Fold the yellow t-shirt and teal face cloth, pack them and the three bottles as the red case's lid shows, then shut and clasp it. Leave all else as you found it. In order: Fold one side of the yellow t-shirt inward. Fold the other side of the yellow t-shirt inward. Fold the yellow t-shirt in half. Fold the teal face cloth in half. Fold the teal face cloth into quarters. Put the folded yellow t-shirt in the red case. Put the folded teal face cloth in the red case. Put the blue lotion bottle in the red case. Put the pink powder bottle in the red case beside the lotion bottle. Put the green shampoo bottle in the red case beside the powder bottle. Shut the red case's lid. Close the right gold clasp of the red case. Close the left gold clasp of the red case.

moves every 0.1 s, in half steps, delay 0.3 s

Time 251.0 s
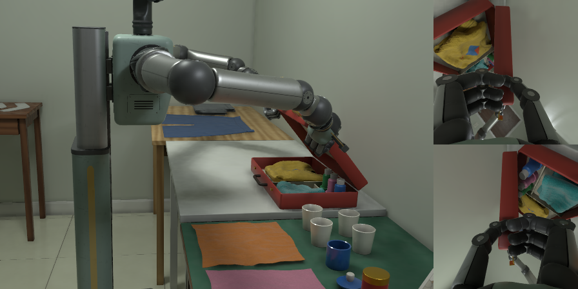C513 R583575595537548580429570491000t500500645i523511608m500511608r477511608e485527508 L568575706556548433571430509000t500500645i523489608m500488608r477489608e458529789

R493498514 L496500496498500502500
R489500511 L492502496
R485504511500498502500t500495503 L486506493500500502500
R479508511 L482510493
R475512510500498504500 L478514493500502502500
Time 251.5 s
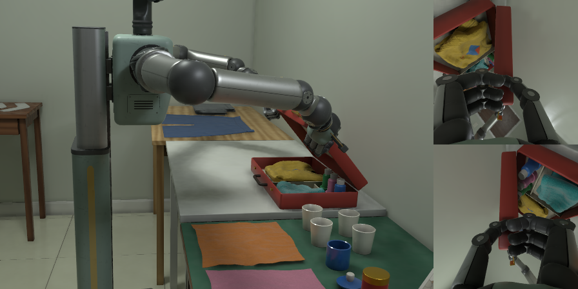C513 R583576595537548580429570491000t500500645i523511608m500511608r477511608e485527508 L567576706556548433571431510000t500500645i523489608m500488608r477489608e458529789

R471516508500498504500 L474518492500502504500t500503502
R471518510500498504500 L474520492500500504500
R471522510500500504500 L472522492500500506500
R471524510500500506500 L472524492500500506500
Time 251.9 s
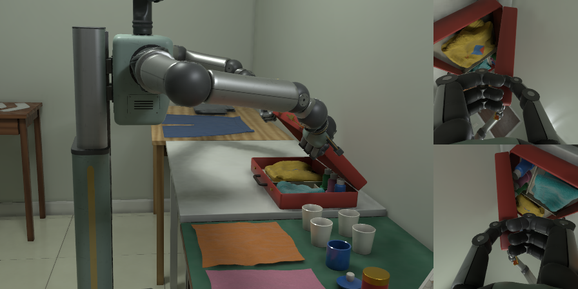C513 R579578594536549579427568490000t500500645i523511608m500511608r477511608e483528508 L564578706555549433572432510000t500500645i523489608m500488608r477489608e457530790

R471524508 L474526492500500504500
R471526508498498504500 L476526493498500504500
R473526508498498506500 L476528493498500506500
R475526508500500506500 L478528495500500504500
